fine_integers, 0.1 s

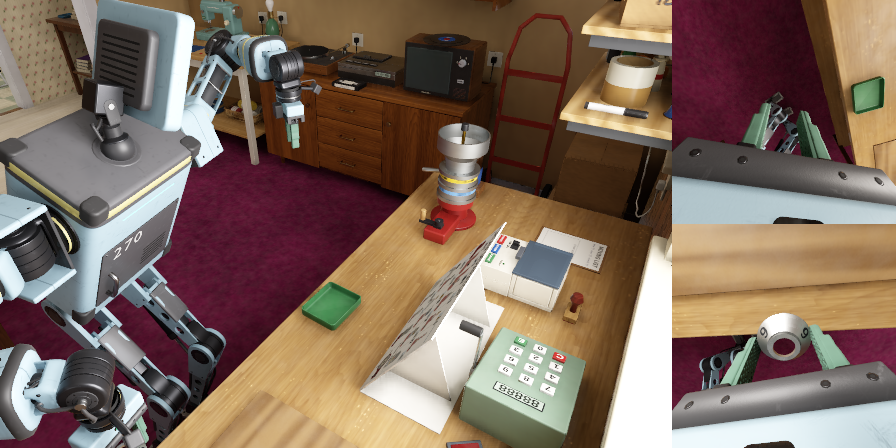R 418 -418 890, -1 0 -100, 0 -100 0, 65. L 324 409 1101, 0 0 -100, 70 -71 0, 36. Base. Camera 956 -663 1687, -35 74 -58, 91 41 -3
41815,-41825,88975,31412,-1,-157,6486,32424,40862,110146,-29072,-11873,64,3596,0,0,0

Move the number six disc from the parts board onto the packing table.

41781,-41811,89005,31389,-2,-130,5601,32396,40883,110153,-29078,-11875,66,3596,410,1478,-18
